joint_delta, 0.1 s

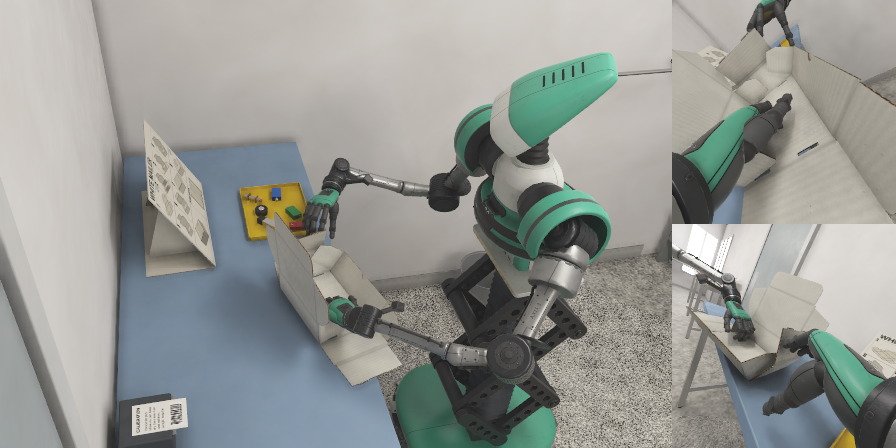R joints 7 23 18 96 93 -79 -59, 465 -245 934, 20 61 -77, 54 59 60, 94, tips 15 -8 124, 21 101 126, 4 102 126, -13 102 122, -28 101 104. L joints 46 38 -60 89 89 -46 -47, 481 32 845, 4 -22 -97, -27 94 -23, 0, tips 64 -95 80, 23 -80 105, 5 -84 111, -13 -78 106, -32 -69 91. Torso joints 302. Base. Camera 815 1211 2150, -20 -76 -62, -97 23 3

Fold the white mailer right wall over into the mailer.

R436430506572491564499502t500498499i500503499m500501500r500502500l500501499 L501494497482501494499501t500500500i500501500m499503503r500500500l500500500 B500500500
